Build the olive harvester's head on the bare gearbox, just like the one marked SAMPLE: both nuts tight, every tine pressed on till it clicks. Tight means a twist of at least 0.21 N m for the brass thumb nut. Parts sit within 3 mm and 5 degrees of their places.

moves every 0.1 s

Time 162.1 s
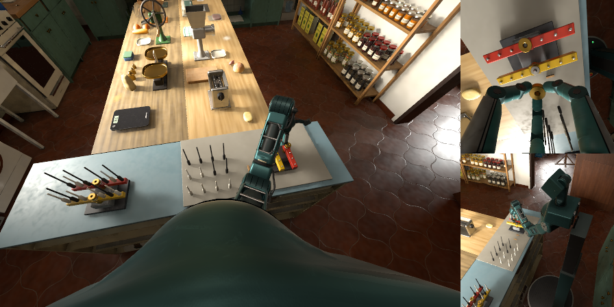C559 R553651362499600499439499421022t500481652i518510651m484509652e521627296

R507529503501503499500
R501519501
R498510500t500509496i490494496m511494495
R498504500t500507497i492495497m509495496
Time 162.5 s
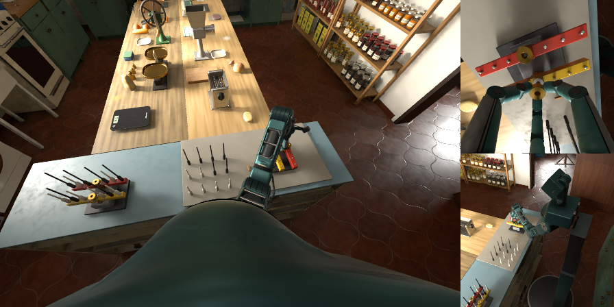C559 R555660363500600500436500423022t500481652i518510652m484509652e521629294

hold
R500500500i492495496
Ri492495496
hold
R500501500
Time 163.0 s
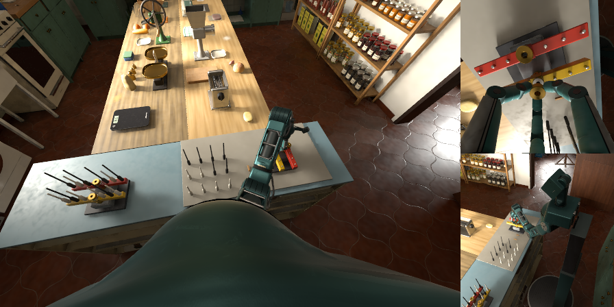C559 R555661363500600500437500423023t500481652i518510652m483510652e521630293

R500503499
R500505499
R500504499
R500503499
